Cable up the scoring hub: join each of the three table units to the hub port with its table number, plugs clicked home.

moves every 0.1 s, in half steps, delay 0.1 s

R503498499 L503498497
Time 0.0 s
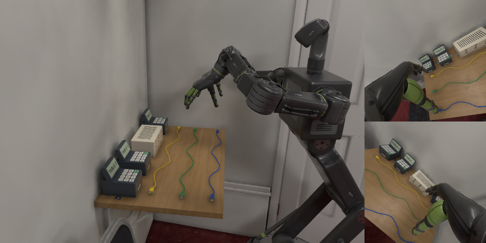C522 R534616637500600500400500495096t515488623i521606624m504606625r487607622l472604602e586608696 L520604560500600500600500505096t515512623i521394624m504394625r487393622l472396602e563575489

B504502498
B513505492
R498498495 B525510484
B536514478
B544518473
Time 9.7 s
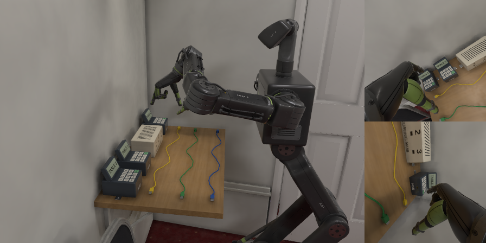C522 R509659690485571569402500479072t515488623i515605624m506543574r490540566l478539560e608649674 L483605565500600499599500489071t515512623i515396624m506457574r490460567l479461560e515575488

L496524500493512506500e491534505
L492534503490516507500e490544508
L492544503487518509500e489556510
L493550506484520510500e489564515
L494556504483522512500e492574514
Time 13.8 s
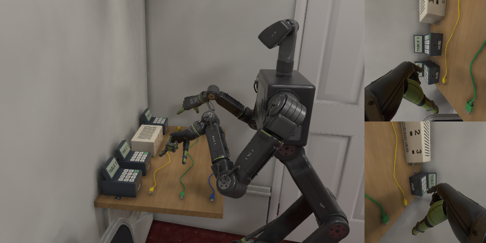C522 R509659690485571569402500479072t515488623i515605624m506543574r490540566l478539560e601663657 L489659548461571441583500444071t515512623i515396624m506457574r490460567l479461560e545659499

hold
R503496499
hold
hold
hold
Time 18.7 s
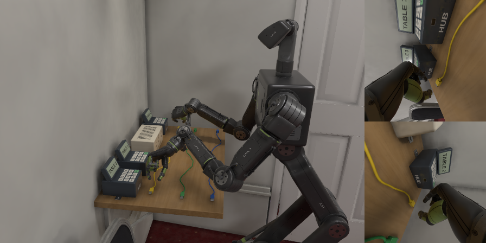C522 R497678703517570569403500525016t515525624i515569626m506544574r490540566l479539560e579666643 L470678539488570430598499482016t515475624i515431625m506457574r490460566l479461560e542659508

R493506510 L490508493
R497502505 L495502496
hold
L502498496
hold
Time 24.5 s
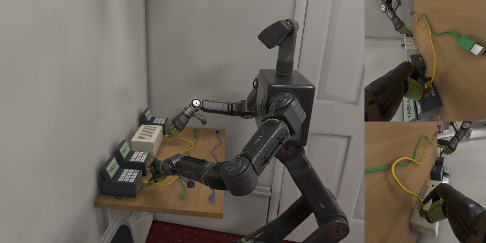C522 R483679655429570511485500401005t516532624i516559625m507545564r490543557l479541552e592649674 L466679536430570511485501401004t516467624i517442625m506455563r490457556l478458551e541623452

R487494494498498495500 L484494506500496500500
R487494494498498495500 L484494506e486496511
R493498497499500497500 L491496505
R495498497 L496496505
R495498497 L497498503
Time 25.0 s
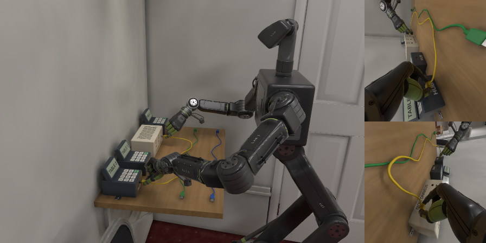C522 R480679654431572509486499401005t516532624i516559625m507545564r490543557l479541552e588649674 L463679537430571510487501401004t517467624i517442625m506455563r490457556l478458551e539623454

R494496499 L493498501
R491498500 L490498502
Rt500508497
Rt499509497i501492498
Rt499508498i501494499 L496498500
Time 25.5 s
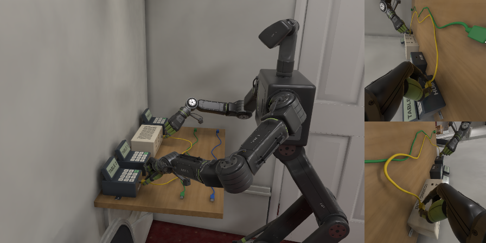C522 R478679654431572509486499401005t516532624i516559625m507545564r490543557l479541552e586649673 L462679538430571510487501401004t518467624i517442625m506455563r490457556l478458551e538623455

Rt500508498i501492498
Rt500510497i501490496m500500499r500500499
R500496500t501512496i502488495l500501499 L498498499
R506496501t501514496i502487495 L503496497
R514498502 L510496493
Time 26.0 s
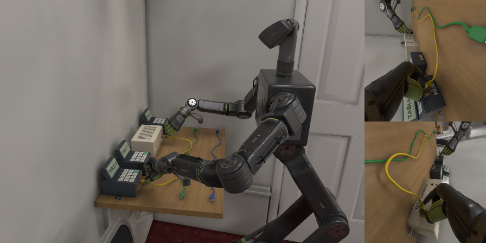C522 R479679654431572509486499401004t515533624i516558625m507545563r490543556l478542551e587649673 L462679537430571510487501401004t517467624i517442625m506455563r490457556l478458551e538623455

R520498500t501509497i501492497 L514498493
R518498499t501506499i501495499 L516498494
Rm500500501r500500501l500499501 L511498496
R504498500 L505498498
Ri501493498
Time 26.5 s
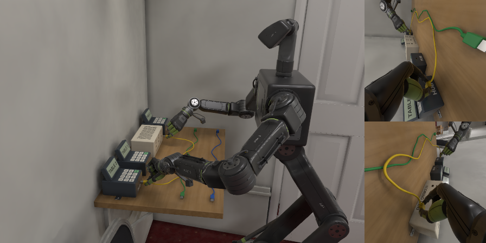C522 R482679654431572509486499401005t515533624i516560626m507545564r490543557l478541551e590648674 L465679536430570510487501401004t517467624i517442625m506455563r490457556l478458551e540623453

hold
R500496500 L502498501500502500500
R493494501498500495500 L500498500500506500500
R488494501495500491500 L496496500500508500500
R489496499496500494500 L495496502
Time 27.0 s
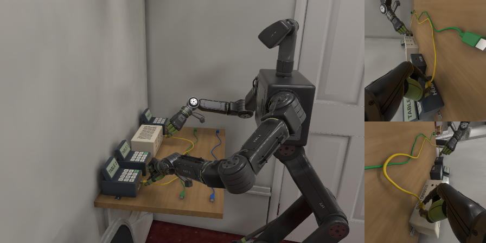C522 R480679654434574508486498401005t515532624i516559626m507545564r490543557l478541552e587648674 L464679536430571512484501401004t517467624i517442625m506455563r490457556l478458551e539622453

R494498499 L496498505500502500500
R496496498 L496498505
R495498497 L495496502
R492498498 L493496501
R493498501 L490498502
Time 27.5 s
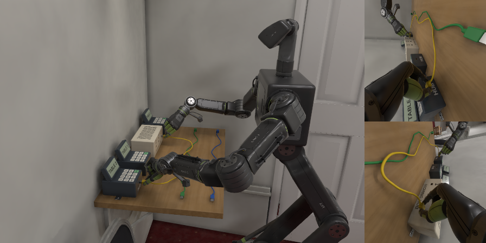C522 R478679654435575508485497401005t516532624i516559626m507545564r490543557l478541552e584648673 L463679537431571513483501402004t518467624i517442625m506455563r490457556l478458551e538622454

R496498500
Rt499507498
Rt499509497i501491497 Lt498484495i501514495
Rt499511496i501489496m500500499r500500499
Rt500513495i502487495 L498498499
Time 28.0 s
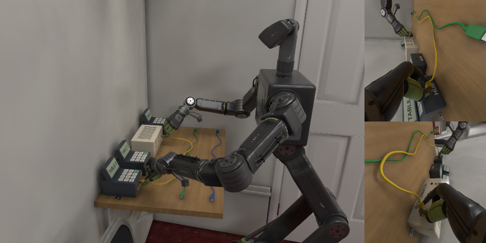C522 R478679654435575508485497401004t516533624i516559625m507545564r490543557l478541552e584648673 L462679538431571513483500402003t518467624i516441625m506455563r490457556l478458551e537622455

Rt500514495i502486495l500501499 L503498497
Rt500515495 L510498493
L514498493
L516498494
hold
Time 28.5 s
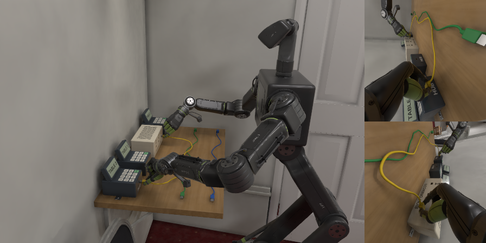C522 R478679654435575508485497401004t516533624i516558625m507545563r490543556l478542551e584648673 L464679536430571513483500402003t516467624i516441625m506455563r490457556l478458551e539622453

hold
hold
L499498502499500497500
L497500503500502496500i503516494
L495500502500502496500
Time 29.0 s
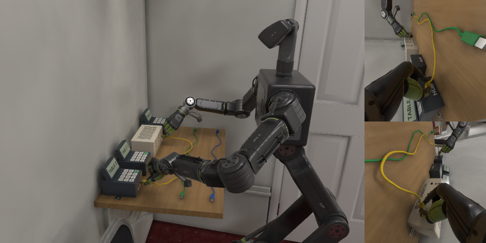C522 R478679654435575508485497401004t516533624i516558625m507545563r490543556l478542551e584648673 L464679537432572513482501402003t516467624i516441625m506455563r490457556l478458551e538622454

L495498502
L495498502
L495498502
L492498503e490496507
L488498501
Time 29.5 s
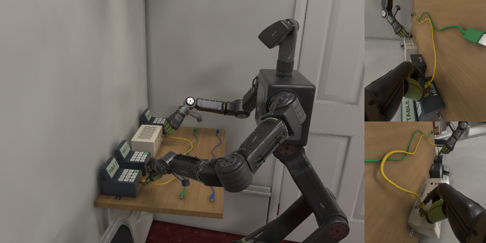C522 R478679654434575508485497401004t516533624i516558625m507545563r490543556l478542551e584648673 L463679537433573513482501402003t516467624i516441625m506455563r490457556l478458551e537621455

hold
Rt499510497i501491497
Rt499511497i502489497
Rt499513496i502487496
Rt500514496i503486495
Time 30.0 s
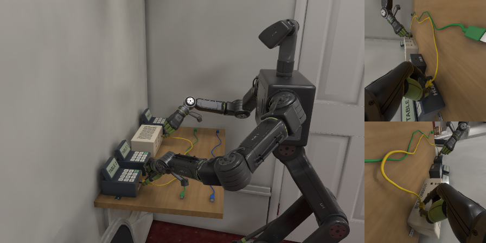C522 R478679654435575508485497401004t516533624i516559626m507545563r490543556l478542551e584648673 L462679537433573513482501402003t516467624i517442625m506455563r490457556l478458551e537621455

hold
Rt500514495 L503496499
Rt500515495 L509496495
L514498493
L516500494
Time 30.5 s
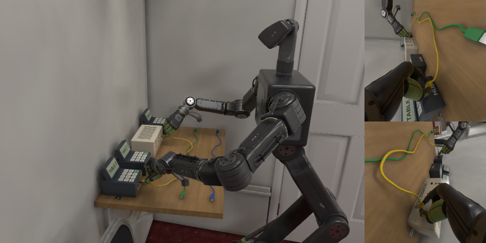C522 R478679654435575508485497401004t516533624i517558625m507545563r490543556l478542551e584648673 L464679537433573513482501402001t515466624i517443625m506455563r490457556l478458551e538621454

L511498496
hold
hold
hold
L498496499500496496500
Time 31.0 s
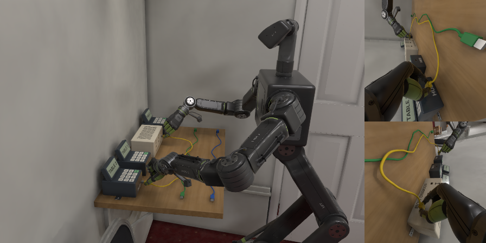C522 R478679654435575508485497401004t516533624i517558625m507545563r490543556l478542551e584648673 L465679536432573513482501402002t514466624i517443625m506455563r490457556l478458551e538621453

L496494500501492489500t504485495i502514495
L496492500500490487500
L496492500500492487500
L495494502
L495498502501498498500
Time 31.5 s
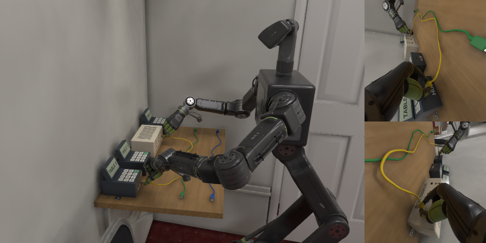C522 R478679654435575508485497401004t516533624i517558625m507545563r490543556l478542551e584648673 L463678537439579509488502401002t516466624i517442625m506455563r490457556l478458551e536620455

L495500502
L495498502
L495496502
L493498501
hold
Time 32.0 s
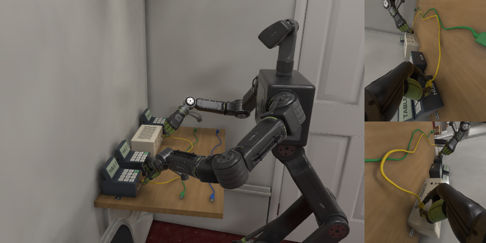C522 R478679654435575508485497401004t516533624i517558625m507545563r490543556l478542551e584648673 L462678537439579509489502401002t517466624i517442625m506455563r490457556l478458551e535620456

L496498498
Rt500510497i500491497
Rt500511496i500489496 Lt499485495
Rt501513496i501488496
Rt501515495i502486495
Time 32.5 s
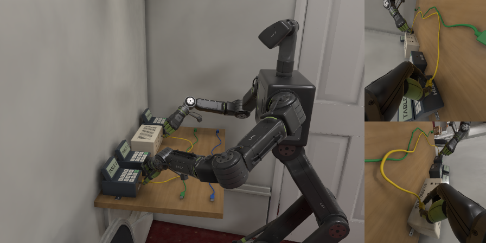C522 R478679654435575508485497401004t516533624i516558625m507545563r490543556l478542551e584648673 L462678537440579509489502401002t518466624i517442626m506455563r490457556l478458551e535620456

hold
L499498497
L503498497
L508498497
L512498497t498485495
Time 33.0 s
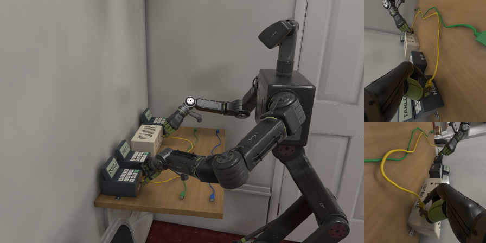C522 R478679654435575508485497401004t516533624i516558625m507545563r490543556l478542551e584648673 L462678537439579509489502401003t517466624i516441626m506455563r490457556l478458551e535620456

L514498498
hold
hold
hold
L501500498506506496500t503485495
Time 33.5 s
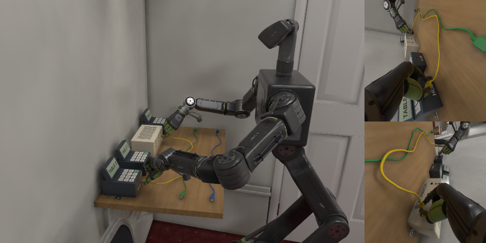C522 R478679654435575508485497401004t516533624i516558625m507545563r490543556l478542551e584648673 L464678537439579509489502401003t514466624i516441626m506455563r490457556l478458551e536620455

L499498497511510494500
L496498498510506498500
L496498500
L495498502
L496498500
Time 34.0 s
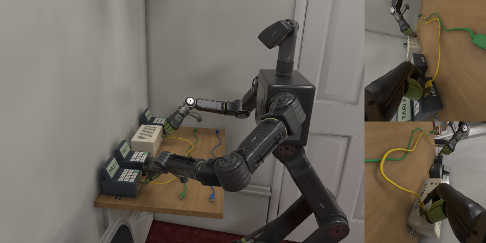C522 R478679654435575508485497401004t516533624i516558625m507545563r490543556l478542551e584648673 L463678537442580516485509402003t515466624i516441626m506455563r490457556l478458551e537622455

L496498500
L494498499
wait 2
Rt500514496
hold
Rt500518493i503481492 Lt503480493i503520492m500500501
R499498502500498500500t502532485i506469483m500500501r500500501l501499501 L497496497500502500500t504467484i506533483r500500501
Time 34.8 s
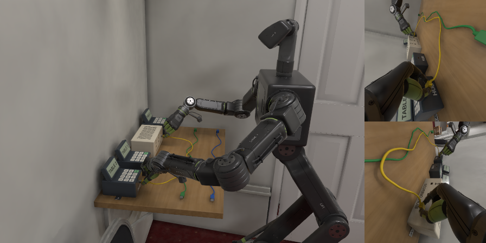C522 R478679654435575508485497401004t516533624i516558625m507545563r490543556l478542551e584648673 L462678537442580516485509402003t516467624i517441626m506455563r490457556l478458551e536622456

R498498504500496500500t505541477i509460474 L496496494500504500500t506458475i508541473
R495498506500494500500t505541477r499500500 L493496492500506500500t506458475i508542473r500499500
R490498507500492500500i509459473 L488498492500508500500t506458475i509543472
R486496507502492501500m500500499l500501499 L485498495500508500500t506460477i510545471m500500499r500500499
R483496508502494501500i509457472 L482498496500506500500t505462478i510546470
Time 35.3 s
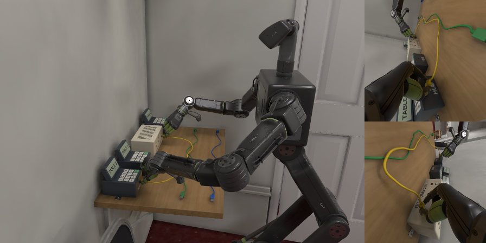C522 R477679655435576504491497400001t516536623i516559625m507545564r490543557l478541552e581647673 L461678536443580519479509403000t516462623i516439626m506455564r490457557l478458551e535624458

R481498509499494502500 L480498495499506502500
R478498510499494502500 L477498494499506502500
R475498511502496501500t502536480i510454471 L474498495499504502500t503465480i511549469
R473498510502496501500t501533481i510453469 L470498497501502503500
R471498511t499531482i510451468 L469500497501500503500t500469482i511551467
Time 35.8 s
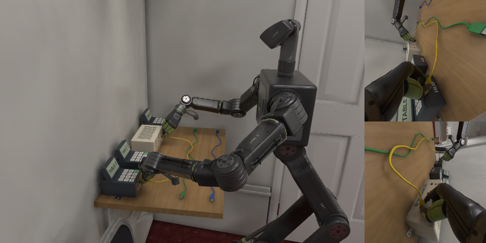C522 R475678656435576500497497400000t520541621i516564626m507545563r489543556l478542551e576646672 L459678536445580523473508404000t520458622i515435626m507455563r490457556l478458551e534625460

R470500508t500532481i510452471 L470500499
R472500505 L471500502t500468480i511551470
R473500501501504503500 L472500505
R484500497501510503500 L482500505499490502500
R494502493498514504500t498523488i507460482 L497500505501484503500t498476487i508541481e503484484
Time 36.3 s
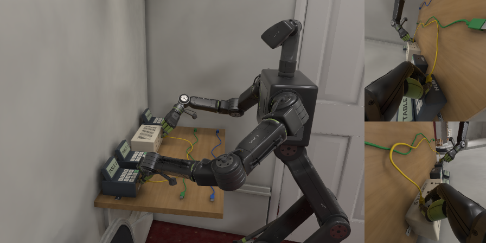C522 R474678657435576500498498400000t524543620i515565626m507545563r489543556l478542551e575646672 L457678536445580523472508404000t525456620i515434626m507455563r490457556l478458551e533625461

R502502490498516504500t499509496i502486496 L504500506501484503500t498491496i502515496
R505500489499516502500t500501499i500501500 L508500506502486501500t501500500i500499500
R504500491i500501500 L506500505502490501500t501499499
R503500493
Rt494497502i500495499m499499511r501497510l501497509 Lt500497499
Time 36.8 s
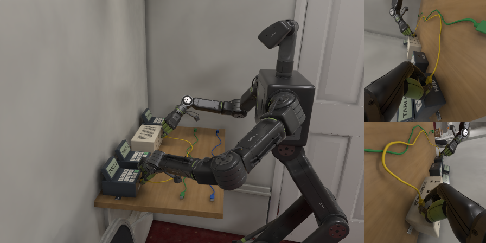C522 R474678656435575507488498401001t523539621i515566626m507545563r489543556l478542551e580647673 L458678536442580517482508402000t524459621i515433627m507456562r490457556l478458551e534622458

Rt493501501i501489497m499499510r501498508l501497508 Lt492506503i501506499m500501511r500503510l501503508
Rt495510498i502483495m500500505r500499504l501499503 Lt491503502i501511497r500503509
Rt500518494i503482494m500500497r500500497l501501498 Lt494496499i502516496m500500505r500501504l500501503
Rt501517494i502486495m500500497r500500497 Lt500491497i502511497m500500497r500500497l501499498
Rt501512496i502488496m500500497r500500497l500500498 Lt501497499i501504499m500500497r500500497
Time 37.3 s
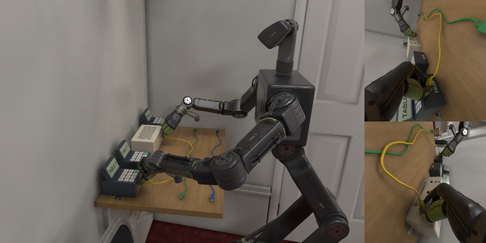C522 R475679655435575507487498401001t518536623i516561625m506544569r490540562l479540556e581647673 L459678537442580517483508402002t517465624i515438625m507457571r490460564l479461557e534622458

R501498498i501489497m500500497r500500497l500500498 L501498498i500503499m500500497r500500497l501499498
R494498499t502514495i502488496m500500497l500500498 L494498499t501495499i500505499m500500497r500499498l500499498
R487496500t502515495m500500497r500501497l500501498 L487498500r500499498
R491498500m500500497l500501498 L491498500t501493498i501506498m500499498r500499498l500499498
R498498499t500510497i501491498m500500499 L498498499t500494498i500505499
